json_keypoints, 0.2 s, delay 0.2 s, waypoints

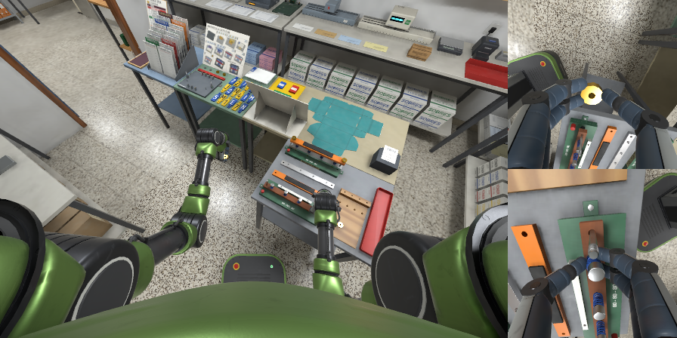R 390 -302 78, -1 0 -100, -86 51 1, 8, tips 0 -14 145, 12 11 147, -12 11 146. L 627 154 183, 0 0 -100, 93 -36 0, 18, tips 0 20 145, 12 -15 147, -12 -17 146. Base. Camera 100 0 962, 50 0 -87, 1 -100 0
{"right": {"points": [390.6, -302.0, 198.4, 401.7, -309.1, 78.3, 377.7, -294.9, 78.5], "thumb": [0.0, -14.2, 144.7], "index": [11.5, 10.8, 146.5], "middle": [-11.5, 10.8, 146.4]}, "left": {"points": [627.1, 154.0, 303.0, 644.5, 146.9, 183.0, 608.8, 160.8, 183.1], "thumb": [0.0, 19.5, 144.7], "index": [11.5, -15.0, 146.6], "middle": [-11.5, -16.7, 146.1]}, "base": [0.0, 0.0, 0.000]}

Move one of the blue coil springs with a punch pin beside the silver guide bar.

{"right": {"points": [393.1, -303.8, 250.2, 400.8, -308.8, 130.2, 383.6, -298.6, 130.3], "thumb": [0.0, -7.4, 142.1], "index": [11.5, 4.2, 144.2], "middle": [-11.5, 5.1, 144.5]}, "left": {"points": [626.5, 153.9, 303.4, 636.7, 149.6, 183.4, 615.4, 158.0, 183.4], "thumb": [0.0, 9.3, 141.5], "index": [11.5, -7.5, 144.2], "middle": [-11.5, -7.5, 143.2]}, "base": [0.4, -0.2, 0.001]}
